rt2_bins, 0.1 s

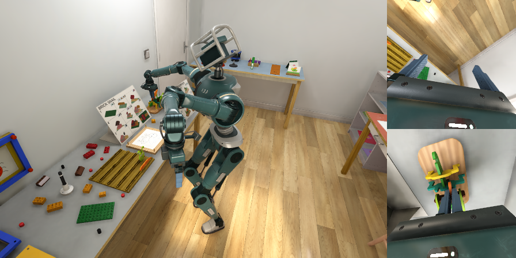R 338 -674 102, -11 -4 -99, 77 -64 -6, 5. L 389 547 363, 0 0 -100, 0 100 0, 110. Base. Camera 501 1121 932, -24 -80 -55, -96 27 3

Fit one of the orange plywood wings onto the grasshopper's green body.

0 128 128 128 128 128 128 255 128 128 128 128 128 128 0 128 128 128
